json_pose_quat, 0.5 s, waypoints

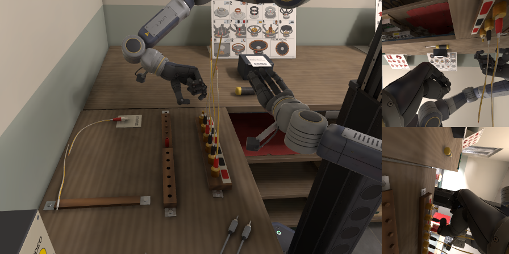R 325 -185 85, -36 74 -57, -90 -44 1, 19, tips 17 22 107, 17 69 108, 6 44 74, -10 40 66, -21 39 59. L 197 -106 196, 34 -82 46, 48 57 66, 0, tips 15 -41 123, 22 -51 126, 4 -50 125, -12 -51 122, -27 -53 109. Base. Camera 466 542 493, -14 -82 -56, -99 15 3
{"right": {"position": [0.325, -0.185, 0.085], "rotation": [0.245, -0.750, 0.471, 0.395], "gripper": 0.019, "thumb": [0.017, 0.022, 0.107], "index": [0.017, 0.069, 0.108], "middle": [0.006, 0.044, 0.074], "ring": [-0.010, 0.040, 0.066], "little": [-0.021, 0.039, 0.059]}, "left": {"position": [0.197, -0.106, 0.196], "rotation": [0.843, 0.440, 0.274, -0.142], "gripper": 0.000, "thumb": [0.015, -0.041, 0.123], "index": [0.022, -0.051, 0.126], "middle": [0.004, -0.050, 0.125], "ring": [-0.012, -0.051, 0.122], "little": [-0.027, -0.053, 0.109]}, "base": [0.000, 0.000, 0.000]}

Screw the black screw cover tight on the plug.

{"right": {"position": [0.326, -0.162, 0.075], "rotation": [0.214, -0.782, 0.396, 0.431], "gripper": 0.010, "thumb": [0.017, 0.026, 0.106], "index": [0.019, 0.060, 0.107], "middle": [0.006, 0.043, 0.073], "ring": [-0.010, 0.040, 0.065], "little": [-0.021, 0.039, 0.058]}, "left": {"thumb": [0.015, -0.044, 0.123], "index": [0.021, -0.048, 0.125], "middle": [0.005, -0.049, 0.124]}}
